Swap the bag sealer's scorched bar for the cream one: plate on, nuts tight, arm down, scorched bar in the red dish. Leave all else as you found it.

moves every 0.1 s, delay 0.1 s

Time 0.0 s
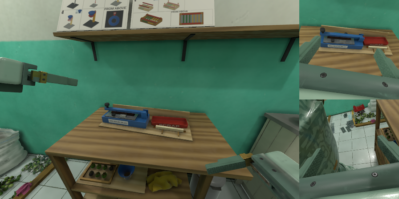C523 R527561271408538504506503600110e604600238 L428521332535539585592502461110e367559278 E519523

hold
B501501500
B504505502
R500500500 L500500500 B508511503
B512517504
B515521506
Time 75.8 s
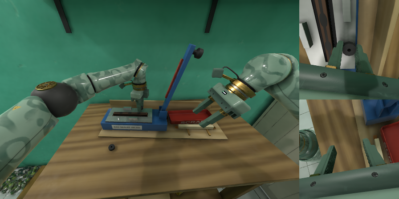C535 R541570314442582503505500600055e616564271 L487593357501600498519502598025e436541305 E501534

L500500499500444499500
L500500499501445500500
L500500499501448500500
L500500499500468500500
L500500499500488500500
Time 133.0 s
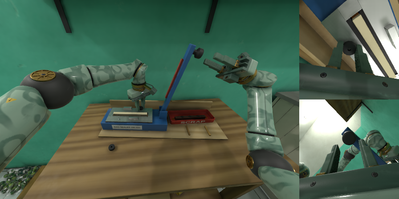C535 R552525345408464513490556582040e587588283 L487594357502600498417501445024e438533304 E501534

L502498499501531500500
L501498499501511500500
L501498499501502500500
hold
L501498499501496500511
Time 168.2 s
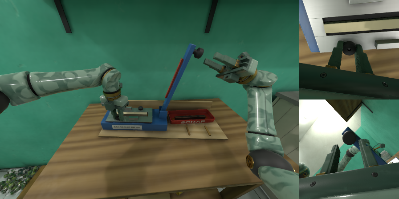C535 R552524345408464513490556582040e587588283 L461593338501600497585497448025e402534296 E501534

L501499500501553499500
L501499500501554499500
L501499500500554499500
L501499500500554499500
L501499500500554499500
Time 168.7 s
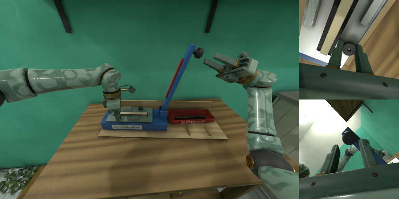C535 R552524345408464513490556582040e587588283 L461593338502600498512498401024e402531296 E501534

L500499500501554499500
L500499500501553500500
L500499500501554500500
L501499500501553500500
L501498500501554499500
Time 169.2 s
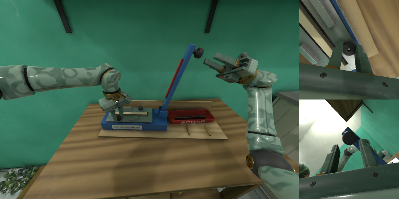C535 R552524345408464513490556582040e587588283 L461593338502600498422500437024e403529296 E501534

L501498500501553499500
L500498500501550499500
L500498500501531499500
hold
hold
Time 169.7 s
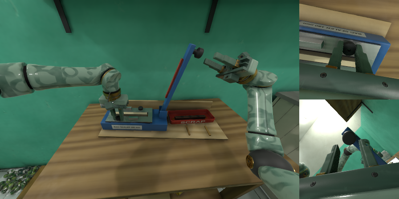C535 R552524345408464513490556582040e587588283 L461593338502600497401502510024e404527295 E501534

hold
L501498500501478500511
L501498500501456500500
L500499499500447499500
L500500499500446499500
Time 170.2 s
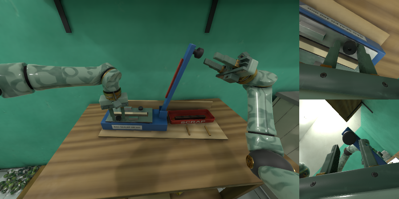C535 R552524345408464513490556582040e586588283 L461593338502600498409501459035e403528295 E501534

L499500499500446500500
L500500499500446500500
L500500499499447500500
L500500500499446500500
L500500500500447500500
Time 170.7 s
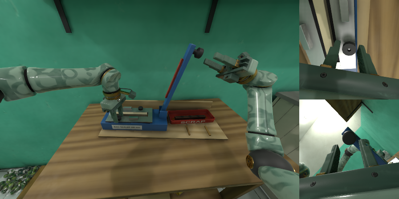C535 R552524345408464513490556582040e586588283 L461593338502600498477498403035e402530296 E501534

L500499499500447500500
L500499499500446500500
L500500499500447501500
L500500499499446501500
L500499499500447500500
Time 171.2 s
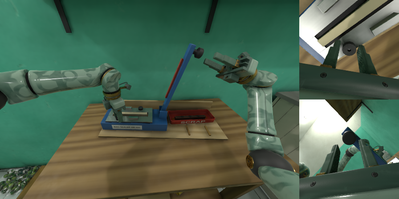C535 R552524345408464513490556582040e586588283 L461593338502600498577497436035e402533296 E501534

L500500499500447500500
L500499499500446500500
L500499500500447500500
L500500500499448500500
L500500500499447500500
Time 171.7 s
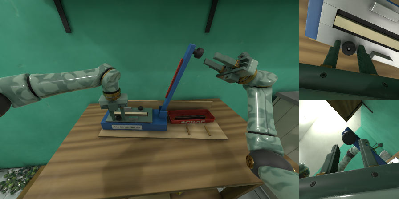C535 R552524345408464513490556582040e586588283 L461593338502600498598498520035e401536296 E501534

L500500499500446501500
L500499499500447501500
L500499499500447500500
L499500499500447500500
L500500499499447500500
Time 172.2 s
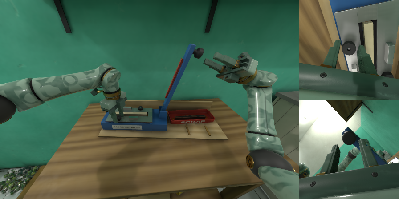C535 R552524345408464513490556582040e587588283 L461593338502600498526501597035e401541297 E501534

L500500499499447500500
L500500500500446501500
L500499500500447501500
L501499499500450500500
L500499499500469500500
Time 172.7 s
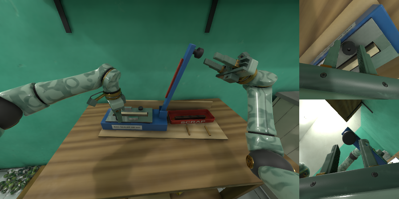C535 R552524345408464513490556582040e586588283 L461593338502600498433503575035e401546297 E501534

hold
hold
L500500499500500500500
hold
hold
L500499500500523500465
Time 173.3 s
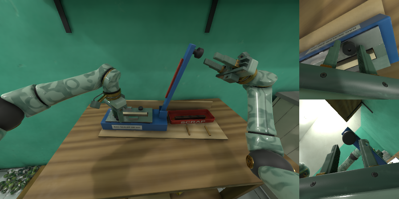C535 R552524345408464513490556582040e587588283 L461593338502600498426503568035e401547297 E501534

L500499500500545499500
L500499499500553499500
L500500499500554500500
L500500499501554500500
L500500500501554500500
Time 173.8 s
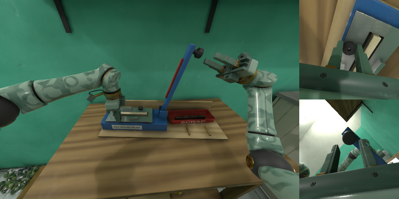C535 R552524345408464513490556582040e586588283 L461593338502600498511502599025e401542297 E501534

L500499500500553500500
L500499500500553500500
L500499500501554500500
L500499500501554499500
L500499500501554499500
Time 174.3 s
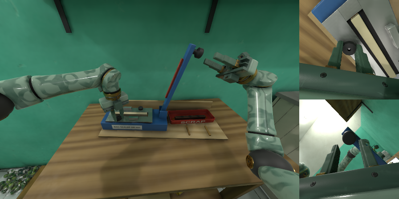C535 R552524345408464513490556582040e586588283 L461593338502600497590500544025e401537297 E501534

L500499500501553499500
L500499501501553499500
L500499501501554499500
L500499501501554499500
L500499501500553499500
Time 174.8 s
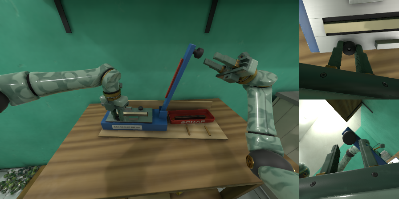C535 R552524345408464513490556582040e587588283 L461593338502600498585497448025e402533296 E501534

L501499500500554499500
L501499500500554499500
L501499500500554499500
L501499500501554499500
L501499500501553499500
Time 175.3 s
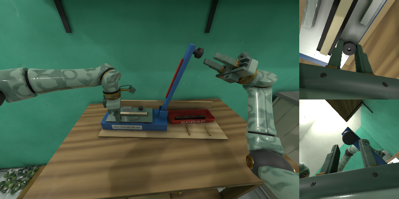C535 R552524345408464513490556582040e587588283 L461593338502600498501498400025e402530296 E501534

L501499500501553500500
L501499500501554500500
L501499500501554499500
L501499500500553499500
L501499499500553499500
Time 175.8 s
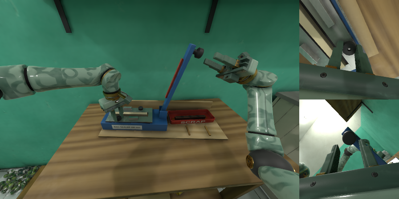C535 R552524345408464513490556582040e587588283 L461593338502600498422500437025e403528296 E501534

L501499499501553499500
L501499499501550499500
L500499499500532499500
L500499499500511500500
hold
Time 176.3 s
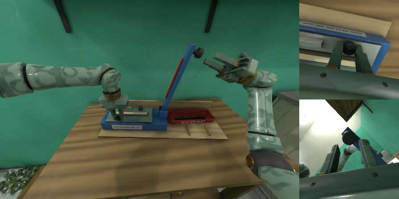C535 R552524345408464513490556582040e586588283 L461593338502600498401502510024e403527295 E501534

hold
L500499499500477500511
L500499499500454500500
L500499499500445500500
L500500499499446500500
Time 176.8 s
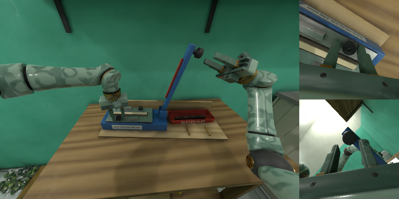C535 R552524345408464513490556582040e586588283 L461593338502600498410501457035e403528295 E501534

L500500500499446500500
L500499500500445500500
L500499499500444500500
L500500499500445500500
L500500500500446500500
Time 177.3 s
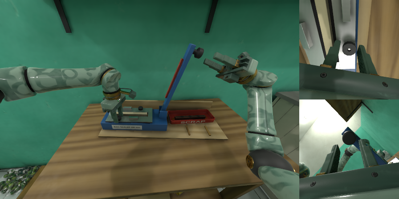C535 R552524345408464513490556582040e587588283 L461593338502600498490498401035e402530296 E501534

L500499499500446500500
L500499499500446500500
L500500499500445500500
L500500500499445501500
L500500499499445500500
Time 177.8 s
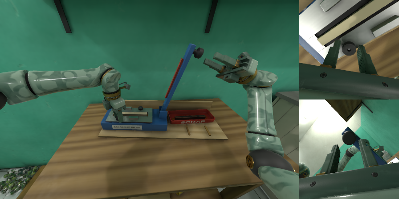C535 R552524345408464513490556582040e587588283 L461593338502600498574497432035e402533296 E501534

L500499499500446500500
L500499499500446501500
L500500500500446501500
L500500500500445500500
L500499499500445500500
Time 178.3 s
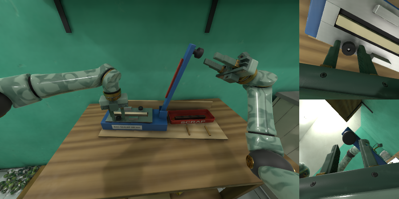C535 R552524345408464513490556582040e586588283 L461593338502600498596499528035e401536297 E501534

L500500499499445500500
L500499499499446500500
L500500499500446500500
L500500499500445501500
L500500499499446501500
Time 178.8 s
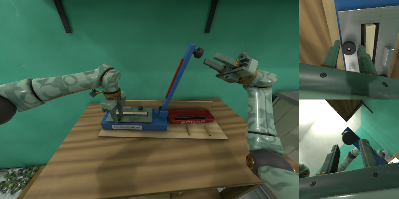C535 R552524345408464513490556582040e586588283 L461593338502600498525501597035e401541297 E501534

L500499500500446500500
L500500500500449500500
L500499499500468500500
L500499499500489500500
L500499499500498500500
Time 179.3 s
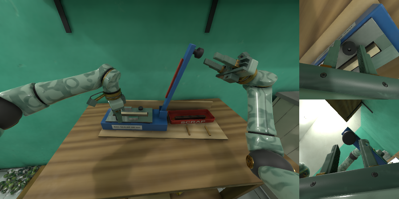C535 R552524345408464513490556582040e587588283 L461593338502600498449503586035e401545297 E501534

hold
hold
L500500500500524500465
L500499500500547500500
L500499500501554500500
L500499499501555500500
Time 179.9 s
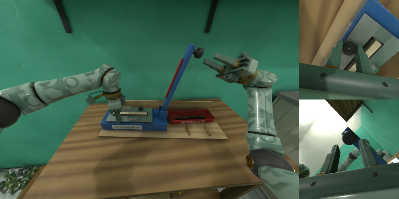C535 R552524345408464513490556582040e587588283 L461593338502600498480503598026e401543297 E501534

L500499500500555500500
L500499500501556499500
L500499500501556499500
L500499500501555500500
L500499500501555499500
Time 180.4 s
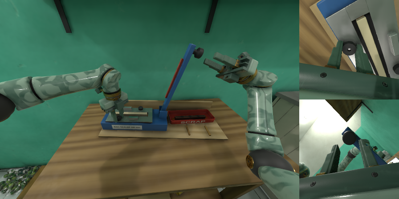C535 R552524345408464513490556582040e586588283 L461593338502600497574500567026e401538297 E501534

L500499500501556499500
L500499501501556499500
L500499501501556499500
L500499501501555499500
L501499501501555498500
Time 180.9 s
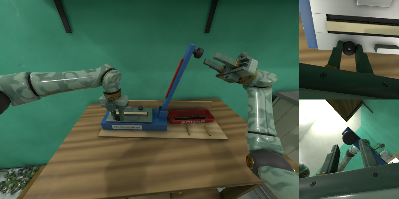C535 R552524345408464513490556582040e586588283 L461593338501600498595498469026e402534297 E501534

L501499501500556498500
L501499500500556499500
L501499500500555499500
L501499500500555499500
L501499500500556499500
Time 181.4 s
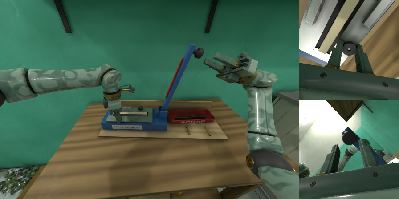C535 R552524345408464513490556582040e587588283 L461593338501600498512498401026e403530296 E501534

L501499500500556499500
L501499500500556499500
L500499500500556500500
L500499500501556500500
L500499501501553500500
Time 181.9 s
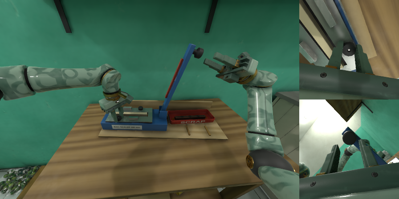C535 R552524345408464513490556582040e587588283 L461593338502600498427500432024e403528296 E501534

L500499501500534500500
L500499500500513500500
hold
hold
R500499499500500500525 L500499499500502500520
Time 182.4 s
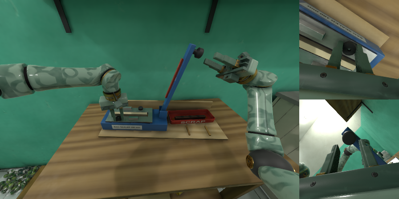C535 R552524345408464513490556582040e587588283 L461593338502600498404501474025e403527295 E501534

hold
hold
hold
L500497500
L500487500
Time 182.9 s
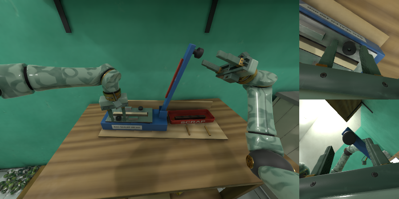C535 R552524345408464513490556582065e587588283 L461593338502600498403501475045e403527295 E501534

L498477499501500499500
L487472496504500497500
L474475492507500495500
L464480490510500494500
L459485490511500493500
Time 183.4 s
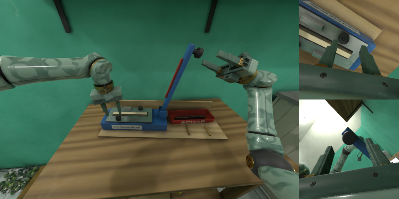C535 R552524345408464513490556582065e586588283 L455583337506600503403507476045e395523290 E501534

L457488489511500492500
R498499500 L457488489511499492500
R490494500 L458488489511499493500
R481489500e486498506 L457488489512500493500
R478489501e484498507 L457488489512500493500
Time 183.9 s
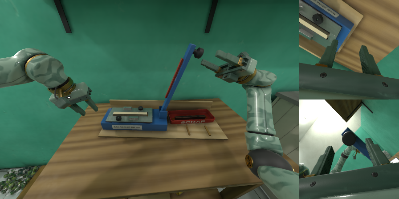C535 R549523345408464513490556582065e584588284 L430575332521594527406527479045e367532261 E501534

R479490501 L457488489511500493500
R481492502 L464490491509500494500
R483492502 L473491493507499495500
R489495501 L485495496504499497500
hold
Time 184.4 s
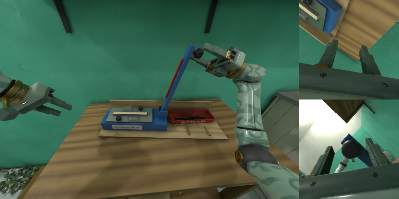C535 R539519346407464512489556582065e579587287 L411570328531585543410541484045e359542243 E501534

hold
hold
R500499499500500500460
R500499499500500500460
R500500499500500500460
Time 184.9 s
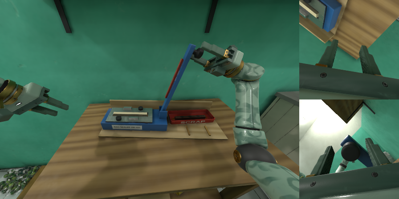C535 R538518347408464513490556582047e578587287 L410570327532584544411542484045e359542242 E501534

R501499498500500500467
R498498497
R489495498500501497500
R476492498500502493500
R463490498500503489500
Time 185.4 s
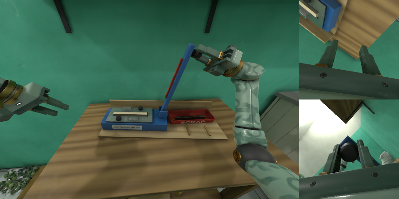C535 R535518347407467514492557582033e578585288 L410570327532584544410542484045e359542242 E501534

R455491499500503487500e490484511
R451494500500503487500e487483512
R450497499501503487500e486483511
R451501499501502487500e486484510
R450504499501502487500e485483510
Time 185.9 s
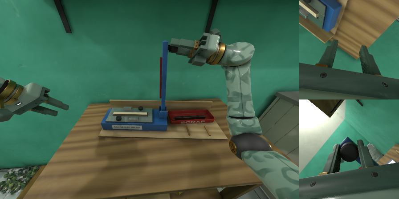C535 R513515349403489521511558581033e574578293 L410570328532584544410542484045e359542242 E501534

R450508499501502487500e484484509
R451511499501502487500e482485508
R453515499502502487500e481486507
R454518499502502487500e479486506
R455522499502502487500
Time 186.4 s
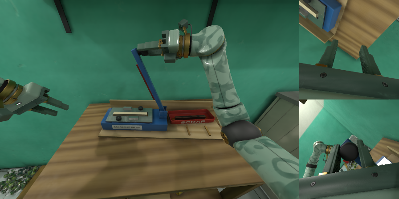C535 R485521350405516528533551580033e563567299 L410569327531584544410542484045e359542242 E501534

R457525499502502487500
R459528499502501487500
R461530499502501487500
R464533499502501487500
R466535500502501487500
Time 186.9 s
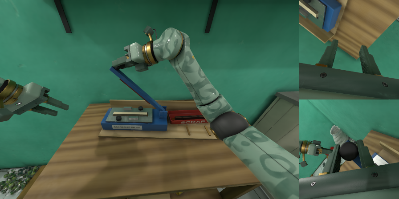C535 R463536351414539534548537579033e553561300 L410570327531584544410542484045e359542242 E501534

R468538500502501487500
R471540500503501487500
R475541499503500487500
R477542499502500487500e485492498
R481544499502500486500e486487499
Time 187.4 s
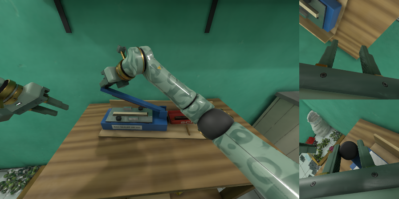C535 R449556352427557539558521579033e543559299 L410569327531584544410542484045e359542242 E501534

R484545499501500485500e484486498
R488541499500499486500e481490496
R492533499500499488500
R494527499499499490500
R495524499499499491500
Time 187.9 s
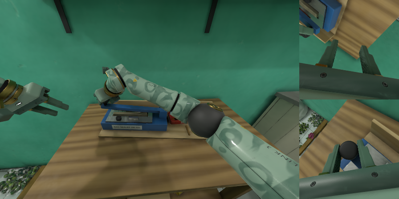C535 R442580353446574540562502579033e533553298 L410570328531584544410542484045e359542242 E501534

R496522499500500493500
R497523499499500494500
R497517499
hold
R497510499497500501500
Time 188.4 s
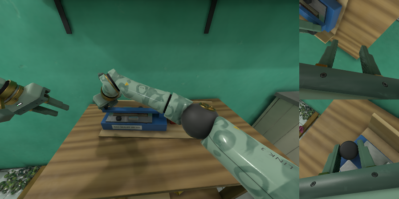C535 R442584354453578541562496579033e529553297 L410570328531584544410542484045e359542243 E501534

R497505499497499503500
R497503499
hold
hold
hold
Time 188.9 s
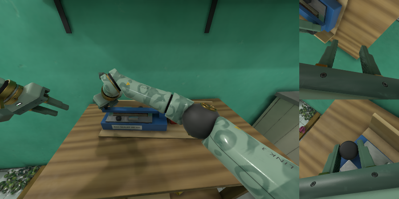C535 R442584353451577540561498579033e530553297 L410569328532584544410542484045e359542243 E501534

R497503499498500501532
hold
R498502499
hold
R503497498
